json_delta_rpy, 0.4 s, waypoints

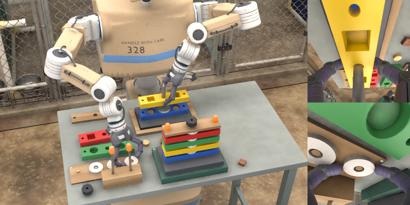R 545 -177 870, 37 21 -91, -50 86 0, 49, tips 0 -33 130, 0 32 131. L 319 4 967, 0 -41 -91, 100 1 0, 43, tips 0 30 145, 0 -30 146. Base. Camera 1748 -357 2168, -75 17 -64, 22 97 -1

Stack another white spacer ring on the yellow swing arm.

{"right": {"position": {"x": -0.2, "y": -0.2, "z": 0.3}, "thumb": {"thumb_x": 0.0, "thumb_y": 0.0, "thumb_z": -0.1}, "index": {"index_x": 0.0, "index_y": 0.6, "index_z": -0.3}}, "left": {"position": {"x": 0.3, "y": -0.3, "z": -31.1}, "rotation": {"roll": 0.0, "pitch": -0.4, "yaw": 0.0}, "grip": 0.23, "thumb": {"thumb_x": 0.0, "thumb_y": -29.4, "thumb_z": -11.0}, "index": {"index_x": 0.0, "index_y": 43.2, "index_z": -19.1}}, "base": {"forward": 0.3, "left": 0.2, "turn_left": 0.0}}
